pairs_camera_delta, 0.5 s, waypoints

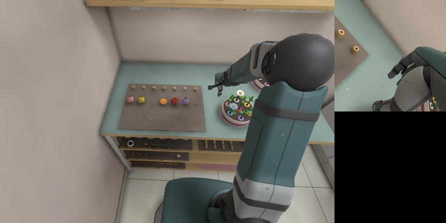R 267 -116 862, 13 54 83, -1 -84 55, 33, tips 15 14 124, 15 80 125, 7 44 74. Camera 790, 0 -57 -82

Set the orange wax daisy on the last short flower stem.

position x=-189 y=+17 z=+37 rotation rx=+2.9 ry=-9.7 rz=-32.1 grip=+1 thumb thumb_x=+0 thumb_y=+0 thumb_z=+0 index index_x=+0 index_y=+0 index_z=+0 middle middle_x=+0 middle_y=+0 middle_z=+0
